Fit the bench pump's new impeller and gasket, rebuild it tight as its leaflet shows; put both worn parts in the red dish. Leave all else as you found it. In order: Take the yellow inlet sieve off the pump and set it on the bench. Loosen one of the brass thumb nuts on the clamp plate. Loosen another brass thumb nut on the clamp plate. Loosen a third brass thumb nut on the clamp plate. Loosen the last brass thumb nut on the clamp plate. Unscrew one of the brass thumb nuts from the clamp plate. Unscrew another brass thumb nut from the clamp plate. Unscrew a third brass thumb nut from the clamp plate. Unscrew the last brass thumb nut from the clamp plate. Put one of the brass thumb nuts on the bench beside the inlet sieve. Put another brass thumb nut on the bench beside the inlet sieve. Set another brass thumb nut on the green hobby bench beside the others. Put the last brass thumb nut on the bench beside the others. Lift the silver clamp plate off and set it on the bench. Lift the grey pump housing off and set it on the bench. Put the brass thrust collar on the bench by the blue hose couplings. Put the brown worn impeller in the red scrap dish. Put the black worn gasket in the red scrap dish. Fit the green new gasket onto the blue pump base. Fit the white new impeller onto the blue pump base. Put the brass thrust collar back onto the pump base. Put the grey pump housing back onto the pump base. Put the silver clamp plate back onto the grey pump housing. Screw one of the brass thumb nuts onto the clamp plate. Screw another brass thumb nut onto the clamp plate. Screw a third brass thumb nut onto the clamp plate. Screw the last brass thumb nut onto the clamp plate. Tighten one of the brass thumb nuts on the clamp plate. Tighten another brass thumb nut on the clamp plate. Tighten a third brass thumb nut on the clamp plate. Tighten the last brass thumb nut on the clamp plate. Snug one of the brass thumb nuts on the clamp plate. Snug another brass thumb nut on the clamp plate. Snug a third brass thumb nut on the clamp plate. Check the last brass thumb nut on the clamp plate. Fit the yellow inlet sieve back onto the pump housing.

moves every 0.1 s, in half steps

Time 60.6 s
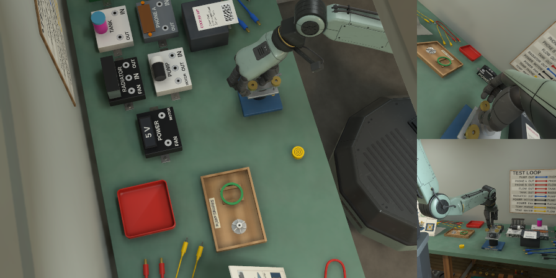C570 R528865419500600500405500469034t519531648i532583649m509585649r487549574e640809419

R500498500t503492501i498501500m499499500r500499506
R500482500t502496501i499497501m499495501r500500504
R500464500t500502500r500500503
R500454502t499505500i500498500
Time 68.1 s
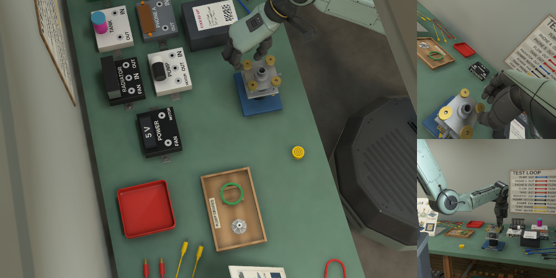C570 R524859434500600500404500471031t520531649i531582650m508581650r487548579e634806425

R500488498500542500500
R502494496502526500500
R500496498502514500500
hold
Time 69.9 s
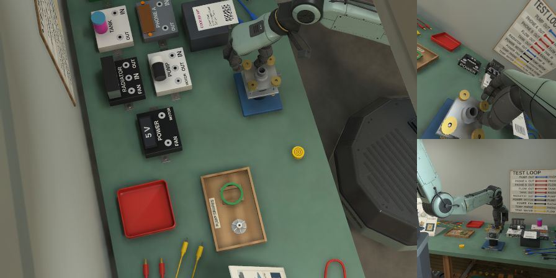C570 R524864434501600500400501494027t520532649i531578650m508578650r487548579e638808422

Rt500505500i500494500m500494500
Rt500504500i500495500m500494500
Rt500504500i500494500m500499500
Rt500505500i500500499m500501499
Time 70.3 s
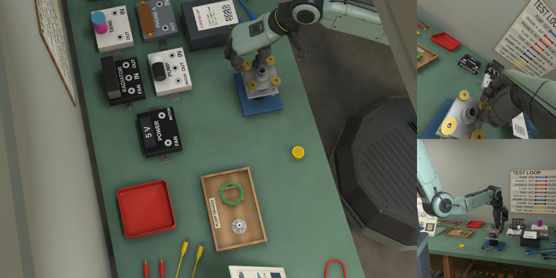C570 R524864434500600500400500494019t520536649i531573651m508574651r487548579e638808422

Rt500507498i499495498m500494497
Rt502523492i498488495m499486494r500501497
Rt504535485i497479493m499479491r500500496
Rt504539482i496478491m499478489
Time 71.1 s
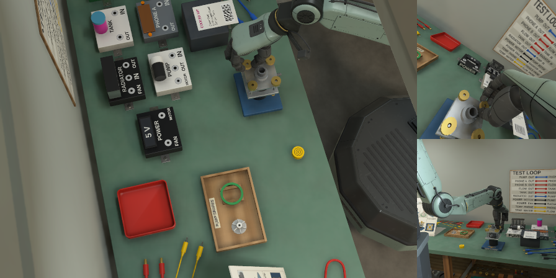C570 R524865434500600500400500494013t521540648i531572650m509573650r487548573e638808422

R500500500500462500500r500501497
R500500500500452500500
R500500500500470500500r500501497
hold
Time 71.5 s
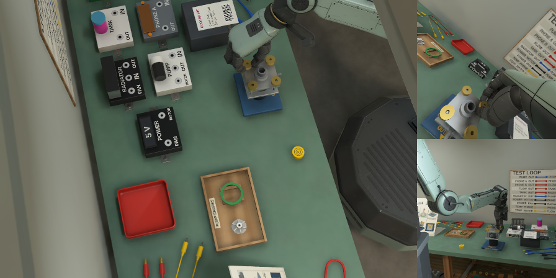C570 R524865435500600500405500469013t526539648i531573650m509570649r487550570e634806425

Rt497538482i496478491m498483492
Rt496538482r499502499
R502500498498494500500
R502500500498474500500
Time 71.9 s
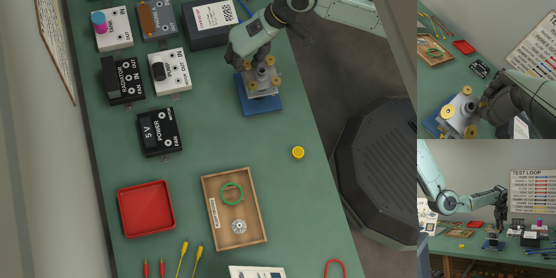C570 R524865434500600500406500467013t525540648i529573650m508571649r486552568e634806425

R500500502500458500500
R500500500500470500500t495538482i498476490
R500500500
hold
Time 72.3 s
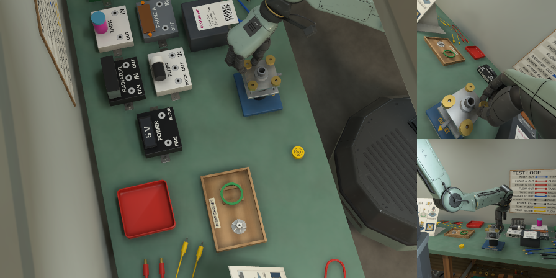C570 R524865435500600500414500449012t526540648i531574650m507569649r486552568e629804428

Rt493538482m500485492
R500500498500496500500
R500500500500480498500
R502500498500464498500
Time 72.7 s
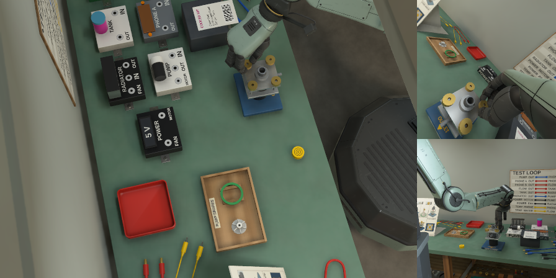C570 R524865435500600500417500444012t521540648i532574651m509569649r486552568e628802429

R502500498500454500500m498486493
R502500496500446498500
R504500496500444498500t494537482i496473489m498489494
R504502496500444498500i497474490m499492496
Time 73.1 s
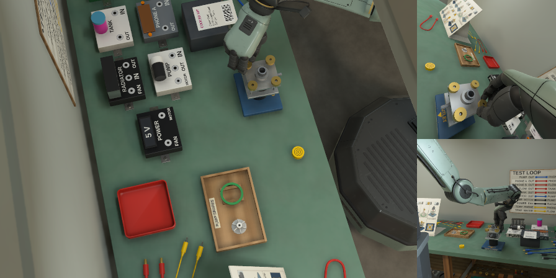C570 R523864436498600500442499419011t525540648i530578651m507562646r486552568e617795434

R507502495500444496500m500497499
R511504495503446494500t510528487m500493496
R514504498500454496500
R516504500500464496500
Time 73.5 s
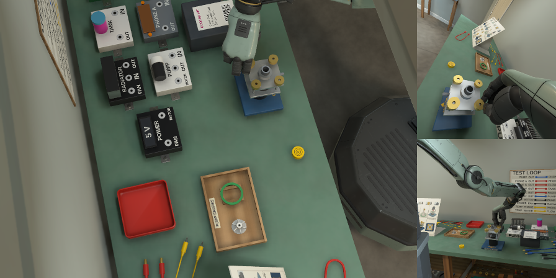C570 R522864434499600499476499403000t519556642i529567648m508564646r486552568e603782438

R513504508502472496500t505522489i498481493m499486494
R513506510502482496500m498485494
hold
Rt504523488i497480491m498484492
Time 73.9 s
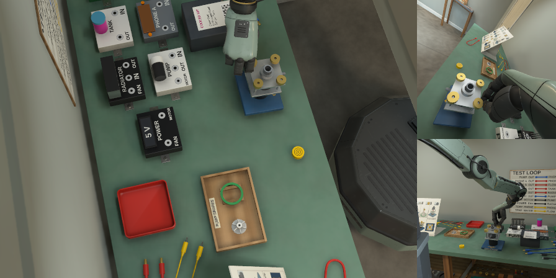C570 R522864434499600500489499401000t521560642i530567649m505558645r486552568e596773440

Ri497478491m501490495
R513506506t503519490i497479491
R508502501t501508496i496487495m500500499r501498502
R498492498t498488504i495504500m500513503r501497508
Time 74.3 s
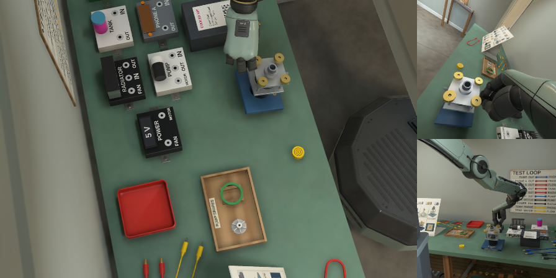C570 R522864434500600500489500401000t523561642i534563649m508556645r486552568e596773440

R498478498t497473506i497515501m501520504r500498507
R502468500t498471507i500514501m501520505r500497508
R508470501t498474506i500510500m501518504r500499506
R504476500m500508502
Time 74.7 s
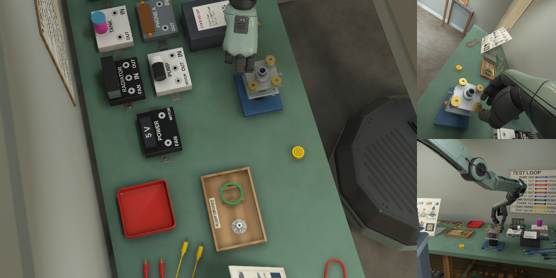C570 R522858434500600500489500401025t520534648i531579650m508577649r486548578e598776439

R502490500t500497500
hold
hold
Ri500499500
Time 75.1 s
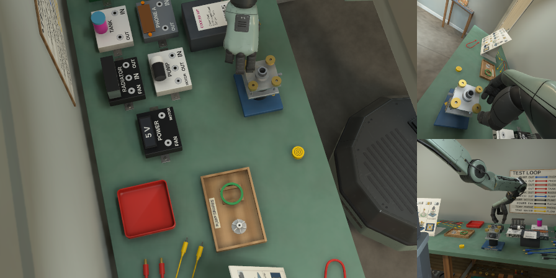C570 R522857434500600500489500401030t520532648i531581650m508580650r487548580e599777439

R500498500500502500500
R500498500500514500500
R500498500500528500500
R504500500500538500500
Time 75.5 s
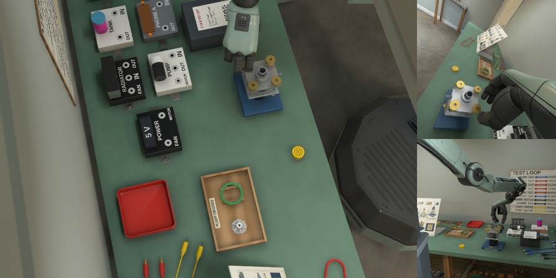C570 R522857434501600500478500402030t520531648i531580650m508580650r487548580e603782438

R506500501500546502500
R506502501500554502500
R506502501500560500500
R506504501500564500500
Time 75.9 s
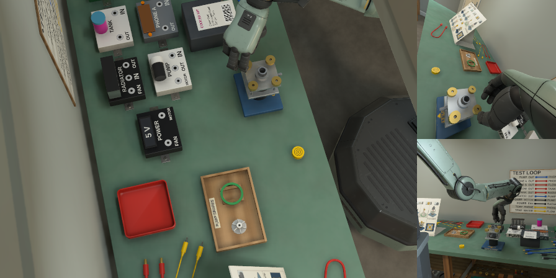C570 R523856434500600500441500419030t520531648i531580650m508580650r487548580e617795433

R506504501500564500500
R504504498500560502500
R504504498502556502500
R504504500502546500500
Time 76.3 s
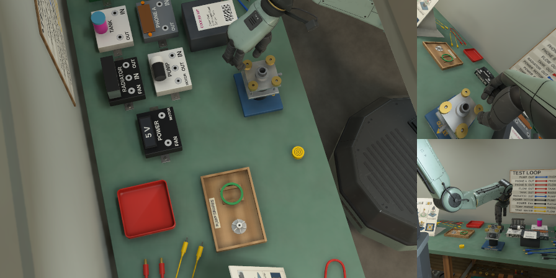C570 R524857434500600500411500455030t520531648i531580650m508580650r487548580e631804427

R502504500502532500500
R500504500502518500500
hold
R500500500500500500500
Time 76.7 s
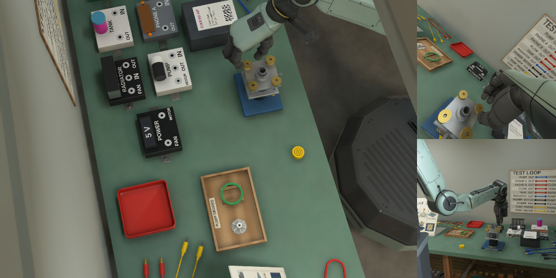C570 R524858434500600500405500470030t520531648i531580650m508580650r487548580e634806425

hold
hold
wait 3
R500516498
R500532498
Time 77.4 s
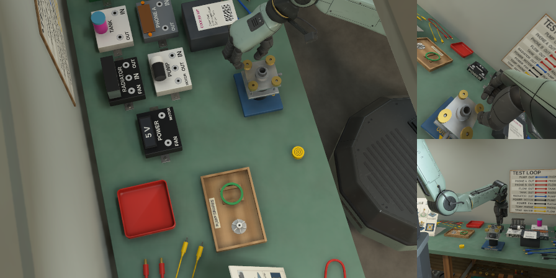C570 R524859434500600500405500470030t520531648i531580650m508580650r487548580e634806425

R500532498
R500524500
R500514500
hold
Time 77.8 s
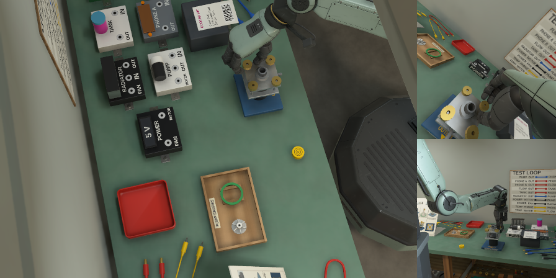C570 R524865434500600500405500470030t520531648i531580650m508580650r487548580e634806425

hold
Rt500502500i500497500m500496500
Rt500504500i500496500m500494500
Ri500496500
